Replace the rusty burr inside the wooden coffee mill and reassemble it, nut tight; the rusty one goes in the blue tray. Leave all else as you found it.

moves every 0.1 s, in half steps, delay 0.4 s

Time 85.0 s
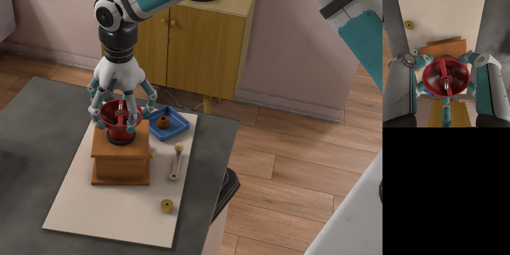C540 R474676463500600500452500588089t500446646i551484646m531542646r469542646l450483646e546560414

R503502499500502500500t500500501i500500501m500500501r500500501l501500500
Rt500499500i501500500m501500500r500501500l499500500
Rm501500500
R503500499t500499500i500500499m500500499r500500499
R503496499t500499500i501499500m500501500r499500500l499500500
Rt500495500i504498500m503504500r497504500l495498500
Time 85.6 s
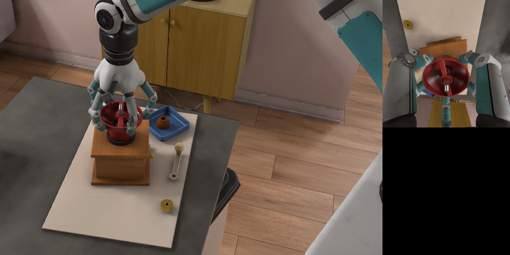C540 R474676463500600500452500588092t500445647i552483647m531543647r468543647l449483646e546560414

Rt500493500i508497500m506508500r494508500l491497500
Rt500494500i506498500m505506500r495507500l493498500
Rt500497500m503504500r497504500l496499500
Rt500502500i497501500m498498500r502498500l502501500
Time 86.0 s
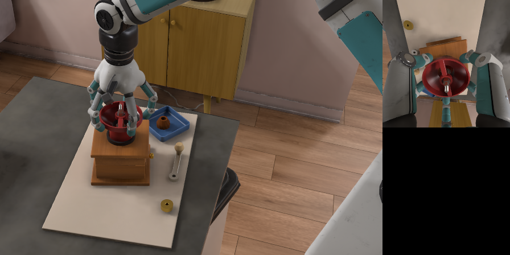C540 R474676462500600500453500588094t500443647i553483646m532544646r468544646l447483646e546560414

R504488500t500507500i493502500m496494500r505494500l506502500
R504476500t500510500i490503500m494491500r507491500l510503500
R504464500t500511500i489504500m493490500r507490500l511504500
R509460501t500511500i489504500m493490500r507490500l511504500
